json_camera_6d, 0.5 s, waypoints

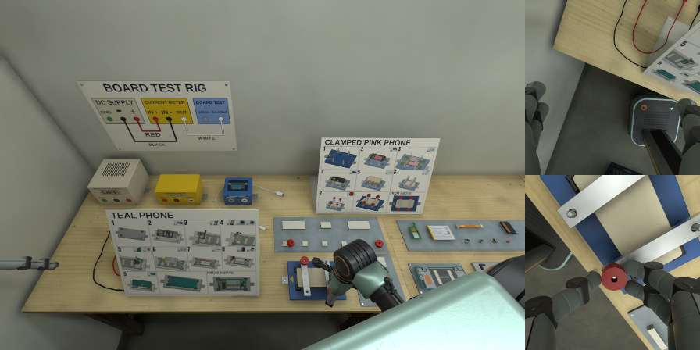R 208 342 730, 0 65 76, 49 -66 57, 23, tips 0 -20 145, 12 19 146, -12 20 146. L -524 212 509, -6 52 85, 94 -26 22, 126, tips 0 75 145, 12 -74 147, -12 -74 147. Base. Head -20 49. Camera 833, 0 -65 -76
{"right": {"position": [0.208, 0.342, 0.730], "rotation": [-0.872, -0.369, 0.321, 0.489, -0.660, 0.570], "gripper": 0.023, "thumb": [0.000, -0.020, 0.145], "index": [0.012, 0.019, 0.146], "middle": [-0.012, 0.020, 0.146]}, "left": {"position": [-0.524, 0.212, 0.509], "rotation": [-0.335, -0.815, 0.474, 0.940, -0.257, 0.222], "gripper": 0.126, "thumb": [0.000, 0.075, 0.145], "index": [0.012, -0.074, 0.147], "middle": [-0.012, -0.074, 0.147]}, "base": [0.000, 0.000, 0.000], "head": [-0.347, 0.856]}

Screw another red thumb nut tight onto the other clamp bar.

{"right": {"position": [0.210, 0.342, 0.730], "rotation": [-0.801, 0.450, -0.394, -0.598, -0.605, 0.526], "gripper": 0.022, "thumb": [0.000, -0.020, 0.145], "index": [0.012, 0.019, 0.146], "middle": [-0.012, 0.019, 0.146]}, "left": {"position": [-0.524, 0.212, 0.509], "rotation": [-0.335, -0.814, 0.474, 0.940, -0.258, 0.221], "gripper": 0.126, "thumb": [0.000, 0.075, 0.145], "index": [0.012, -0.074, 0.147], "middle": [-0.012, -0.074, 0.147]}, "base": [0.000, 0.000, 0.000], "head": [-0.345, 0.857]}
